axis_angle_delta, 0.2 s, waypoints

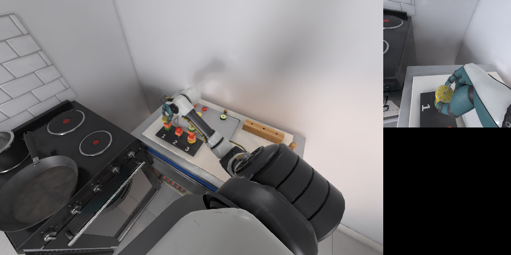R 523 -310 138, 10 38 -92, 97 -25 0, 25, tips 16 18 124, 15 72 126, 6 44 67, -9 41 59, -21 40 54. Base. Head -43 50. Camera 48 -56 689, 47 -43 -77, -68 -73 0

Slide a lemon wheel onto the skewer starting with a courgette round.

position: 0.0 0.0 -2.4; rotation: -0.17 -0.77 -0.61 0.3; gripper: 1.0; thumb: 0.0 0.5 -0.1; index: 0.0 -0.5 -0.1; middle: 0.0 0.0 0.0; ring: 0.0 0.0 0.0; little: 0.0 0.0 0.0
base: 0.0 0.0 0.1
head: 0.2 -0.1
